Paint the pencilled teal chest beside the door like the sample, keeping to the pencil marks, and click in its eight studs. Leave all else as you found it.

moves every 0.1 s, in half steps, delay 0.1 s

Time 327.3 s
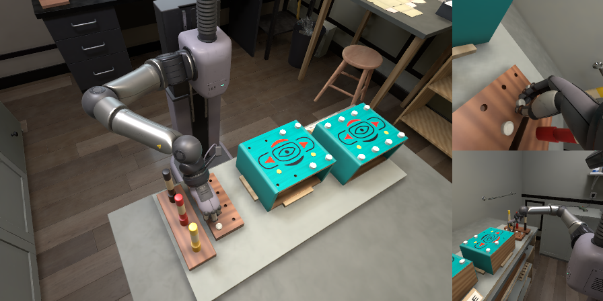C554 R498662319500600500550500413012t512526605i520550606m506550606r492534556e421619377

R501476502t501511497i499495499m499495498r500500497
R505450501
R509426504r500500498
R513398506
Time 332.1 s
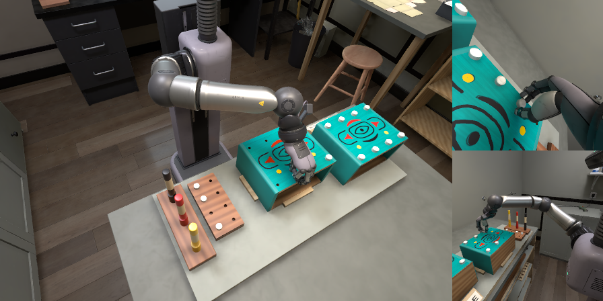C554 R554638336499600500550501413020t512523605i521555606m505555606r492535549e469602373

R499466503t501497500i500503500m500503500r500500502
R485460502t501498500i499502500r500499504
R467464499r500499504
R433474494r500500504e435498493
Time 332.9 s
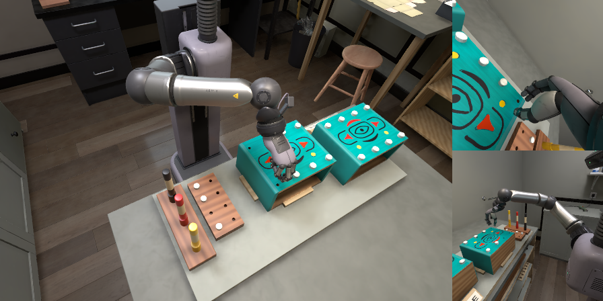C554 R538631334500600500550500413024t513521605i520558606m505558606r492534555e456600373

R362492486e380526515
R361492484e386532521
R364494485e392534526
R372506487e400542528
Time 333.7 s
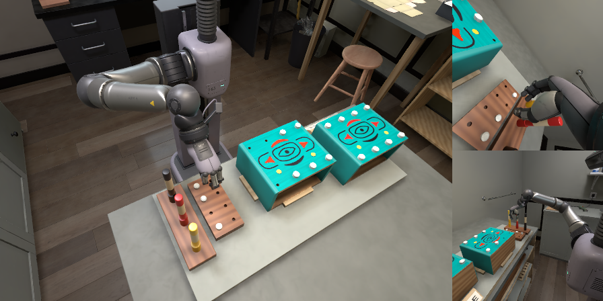C554 R496635329500600500550500413024t513521605i520558606m505558606r492534556e420611380

R478600499
R489580502
R495558503
R498532501
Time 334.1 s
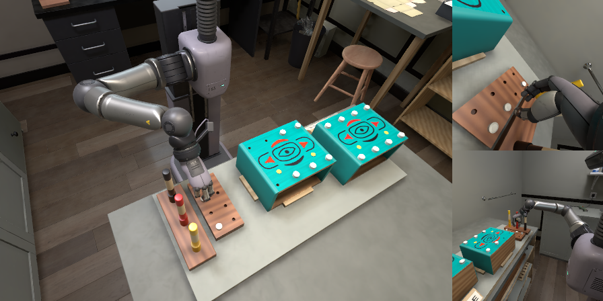C554 R492649329499600500550500413024t513521605i520558606m505558606r492534556e414618382

R501516502
hold
hold
hold
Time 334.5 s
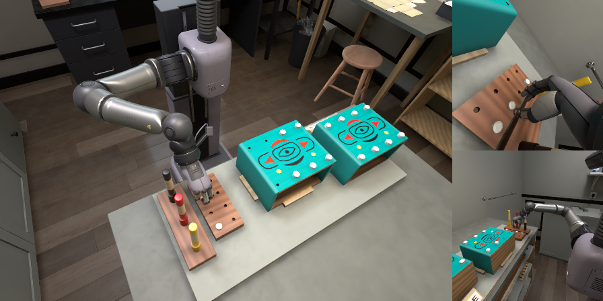C554 R492653329499600500550500413024t513521605i520558606m505558606r492534556e413619382

hold
R501510502
R503522501
R504536502
R504540502
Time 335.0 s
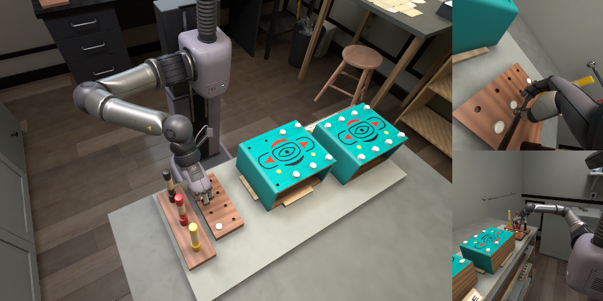C554 R492656329499600500550500413024t513521605i520558606m505558606r492534556e413620382

R502536503
R501530502t500506500i500494500m500495500
R501520502t500507500m500494500
R501512502t500507499i500493499m500494499
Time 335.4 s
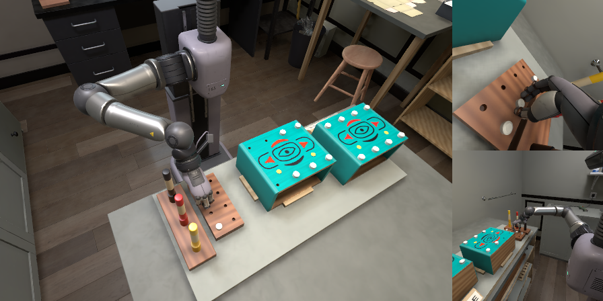C554 R492662329499600500550500413019t513524605i520555606m505555606r492534556e413621382

R501508502t500508499i500493499m500494499
Rt500506500i500494500m501494500
Rt501503499i500499500m501500500
R502506499t501508497i499498498m500499498r500500499
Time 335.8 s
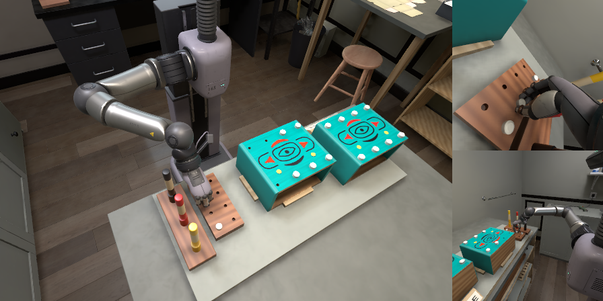C554 R492662329500600500550500413012t512526606i520550606m505550606r492534556e413621382

R502494499t501510497i499497498m499498498r500500497
R502478499t501511497i499496499m499496499
R505452501m500496499
R508426505t501508498i499494499r500500498e510484496
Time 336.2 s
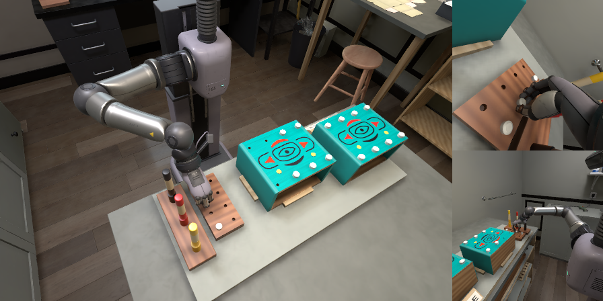C554 R492660329499600500550501413011t512528605i520551606m505551605r492534553e413621382

R511398510e513478494
R516380514e521468492
R525372522i499495498r500500498e530454491
R540380534
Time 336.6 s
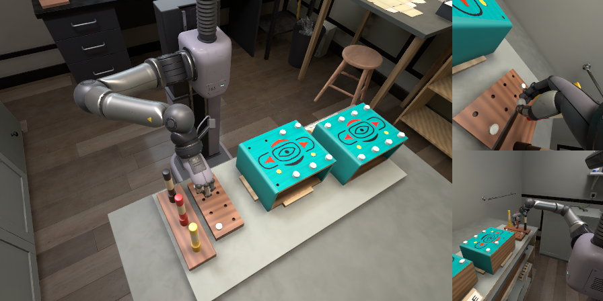C554 R494644330500600500550500413011t512527605i520551606m505551605r492534551e415618381

R563408553
R583440571r500501499
R599470585
R607488591e568454484
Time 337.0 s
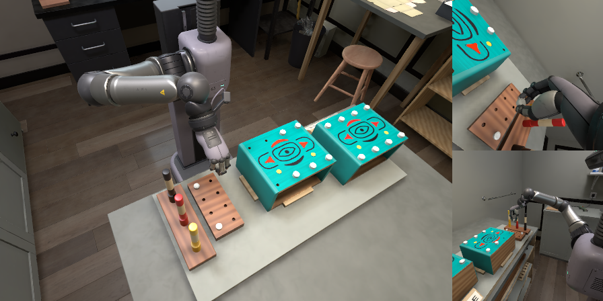C554 R504630338499600500550500413011t512527605i520551606m505551605r492534549e422609380

R611498594r500501499e578454485
R612502595e586456487
R610504595e594456492
R606504592e594458496
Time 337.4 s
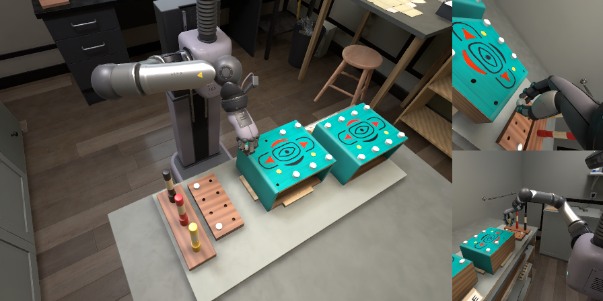C554 R522630353499600500550500413011t512527605i520551606m505551605r492536548e434601377

R586508576e582468499
R565512556e562478502
R539520533e537492499
R519522516e520502497
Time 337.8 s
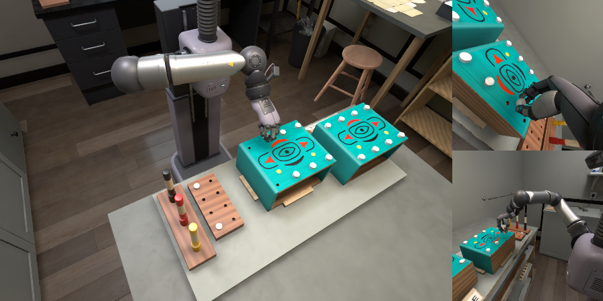C554 R536631365499600500550500413011t512527605i520551606m505551605r492536548e448595377

R507518507
hold
Rt502509497
R501500502
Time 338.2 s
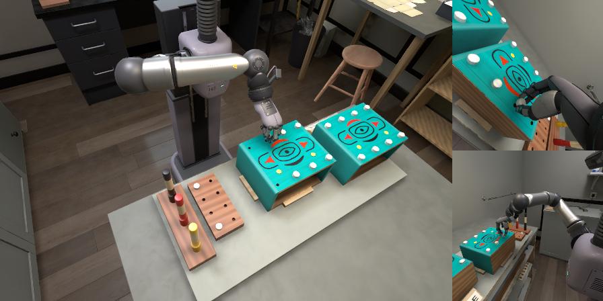C554 R537634366499600500550500413011t512527605i520551606m505551605r492536548e450595376

R501500502
hold
R501500502
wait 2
R499504503
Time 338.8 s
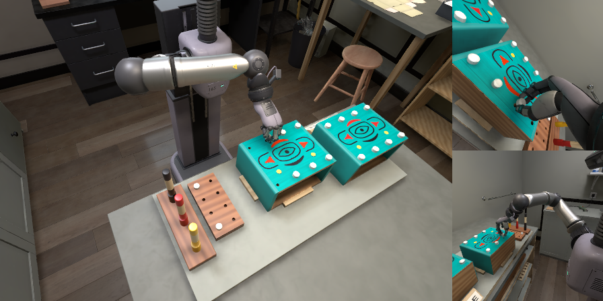C554 R537634366499600500550500413011t513528605i520551606m505551605r492536548e450595376

R499510503
R498512501
R501512502
R501512502
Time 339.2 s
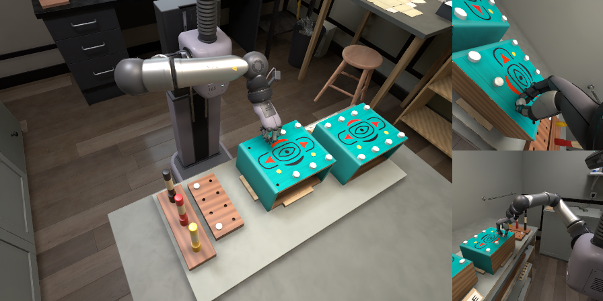C554 R537636366499600500550501413011t513528605i520551606m505551605r492536548e450596376

R501512502
R501510502
hold
hold
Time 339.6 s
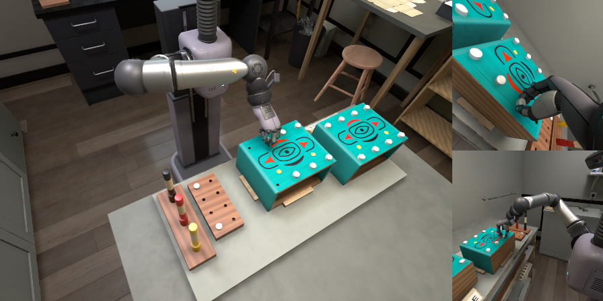C554 R537637366499600500550500413011t513527605i520551606m505550605r492536548e450596376

hold
Rt501504499i499497499m500498499
Rt500501500i500500501m500500501
R501500502t500499500i500502500m500502500
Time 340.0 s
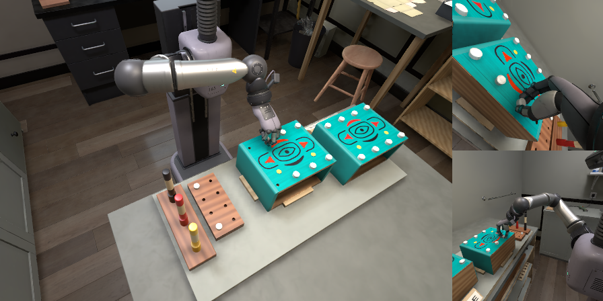C554 R537638366500600500550500413011t513527605i520551606m505550605r492536548e450596376

Rt500498500i500503500m500503500
Rt500497500i500503500m500503500
Ri500502500
Rt500499500i500502500
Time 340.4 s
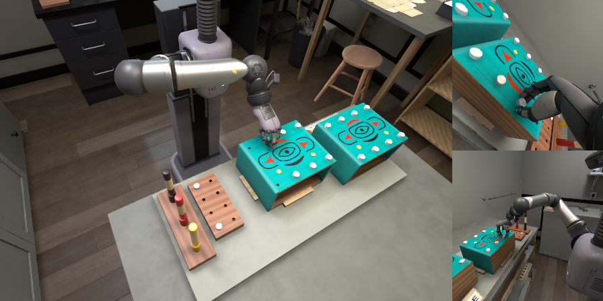C554 R537638366499600500550500413017t513524605i520553606m505553605r492536548e450596376

hold
R501490502i500502500
R501474502
R497464495t500497500i500504500m500504500r500499502
R490464480i500502500r500499504
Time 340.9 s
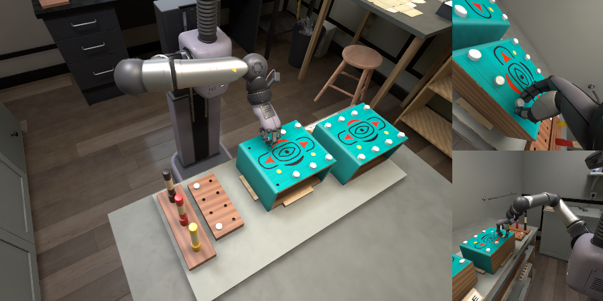C554 R537636366499600500550500413019t513523605i520556606m505554606r492536548e450596376

R475472455t500498500r500499505
R456480421r500499504e458524493
R440488398r500499503e447534490
R432492382e445538491
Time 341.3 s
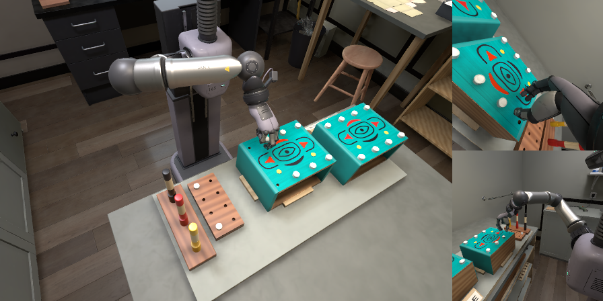C554 R532631358499600500550501413024t512521605i520557606m505558606r492534554e446596377

R430492378e450534495
R429492377r500500501e458530497
R428492378e467528496
R429492377e476526496
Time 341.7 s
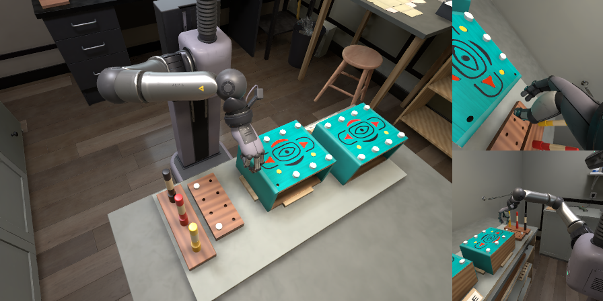C554 R521630337500600501550501414024t512521605i520557606m505558606r492533555e438602375

R431498380e485524495
R435512385e491522494
R443538403e490530492
R455570427e485538491
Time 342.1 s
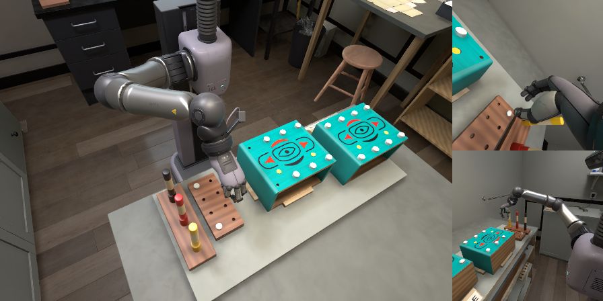C554 R509630318500600501550501414024t512521605i520557606m505558606r492533555e435606375

R471594452
R482604471
R492594486
R497572495
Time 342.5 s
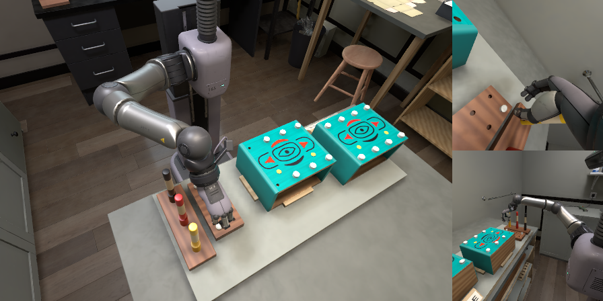C554 R504645309499600500550501413024t512521605i520557606m505558606r492533555e433612373

R499546498
R501524502
hold
hold
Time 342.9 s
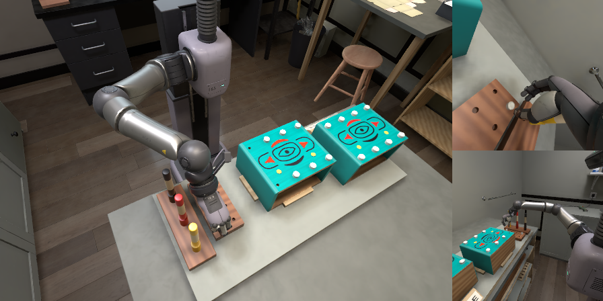C554 R504653308499600500550500413024t512521605i520557606m505558606r492533555e431615373

hold
R500510504
R501522506
R502534508
R502538508
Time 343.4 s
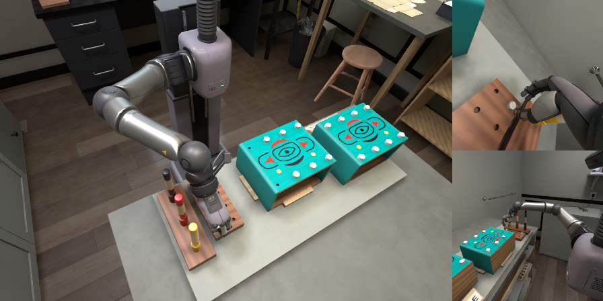C554 R504655309500600500550500413024t512521605i520557606m505558606r492533555e431616373

R501536506
R502528503t500505500i500494500m500495500
R502520503t500506500m500494500
R501512502t500506500i500493500m500494500
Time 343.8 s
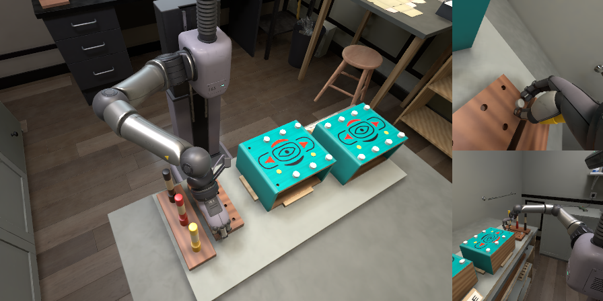C554 R504661309499600500550500413022t513522605i520556606m505557606r492533555e430617373

Rt500506500i500493500m500494500
R499506503t500506500i500493500
Rt500503499i499497499m500498499
R499506503t501507497i499497498m500496498r500500499
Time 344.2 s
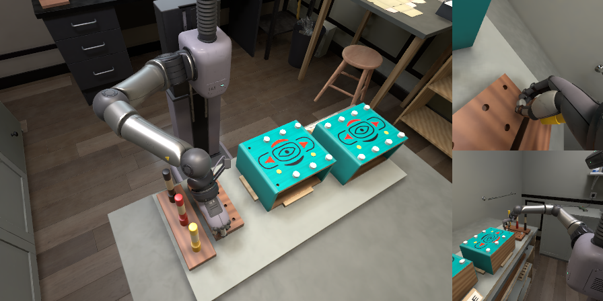C554 R504662309500600500550500414012t512526605i521550606m505552606r492533555e430617372

R499494503t501509497i499496498m500495498r500500497e499508498
R499478503
R502454503
R506432506m499495498r500500498
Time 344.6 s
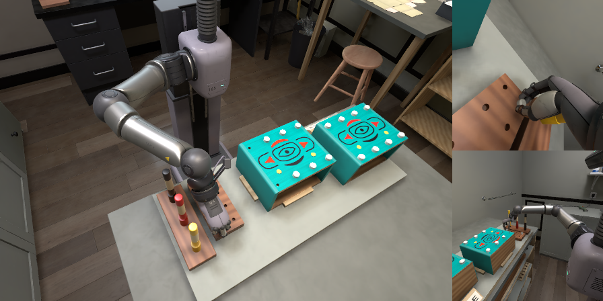C554 R504661309499600500550500413011t513527605i521549606m506551606r492534553e430618372

R511404507
R515386509r500500498
R526374515
R538378524r500501498
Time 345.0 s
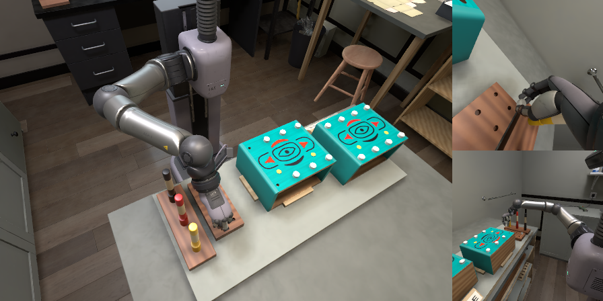C554 R505648310500600500550500413010t513527605i521549606m505551606r492534551e432613373

R561402535e551458499
R583430548e560464498
R604462558e568472496
R616484563r499501499e573474497
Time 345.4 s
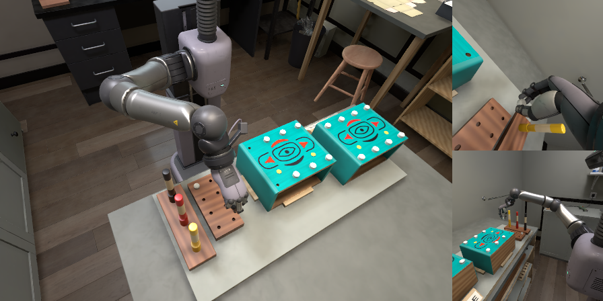C554 R514631314500600500550500413010t513527605i521549606m505551606r492534549e440606373

R620498565e579478499
R614504564e578480501
R593508553e565488503
R566514539e545494501
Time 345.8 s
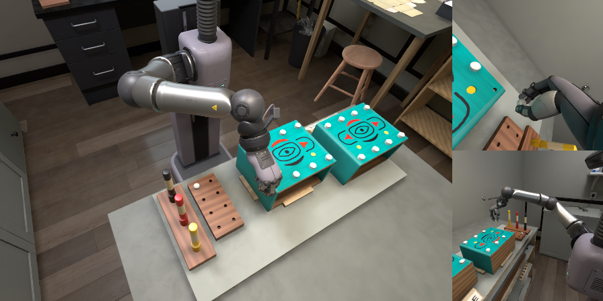C554 R532630324499600500550501413010t513527605i521549606m505551606r491535548e452602373

R538518524e525502499
R517522513
R506518506
hold
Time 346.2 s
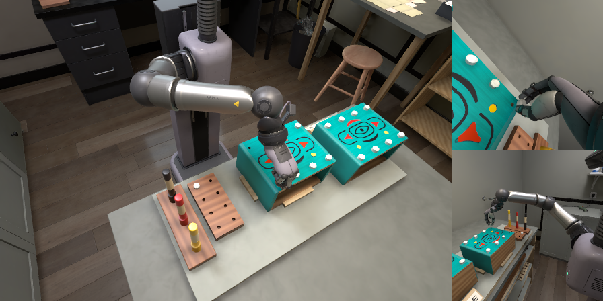C554 R541632329499600500550500413010t513527605i521549606m505551606r491535548e458601373

hold
hold
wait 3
R504504502
R505508504
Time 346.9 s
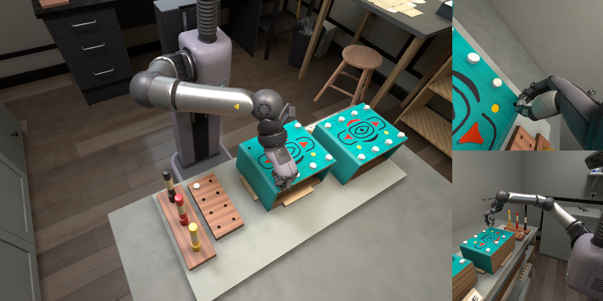C554 R541634329499600500550500413010t513527605i521549606m505551606r491535548e458602372

R505512504
R502512503
R501512502
R501512502
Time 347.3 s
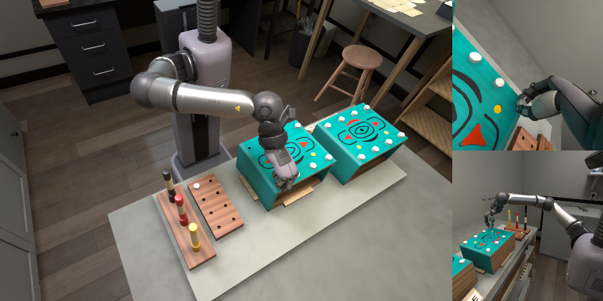C554 R542636329499600500550501414010t513527605i521549606m505551606r491535548e458602372

R501508502
hold
hold
hold
